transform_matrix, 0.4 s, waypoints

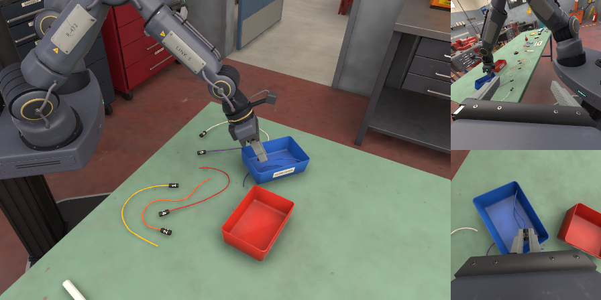R 613 -354 65, 42 -27 -87, -26 -95 17, 10. L 408 93 248, -25 -93 -29, -88 34 -33, 110. Camera 360 -997 674, 17 73 -66, 98 -21 2
right matrix: 0.870 -0.256 0.421 0.613 -0.151 -0.952 -0.266 -0.354 0.468 0.168 -0.867 0.065; gripper: 0.010
left matrix: -0.401 -0.882 -0.247 0.408 -0.173 0.338 -0.925 0.093 0.900 -0.328 -0.288 0.248; gripper: 0.110

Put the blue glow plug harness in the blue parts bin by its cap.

right matrix: 0.859 -0.378 0.345 0.618 -0.256 -0.901 -0.350 -0.351 0.443 0.213 -0.871 0.034; gripper: 0.000
left matrix: -0.401 -0.882 -0.247 0.408 -0.172 0.338 -0.925 0.093 0.900 -0.329 -0.287 0.247
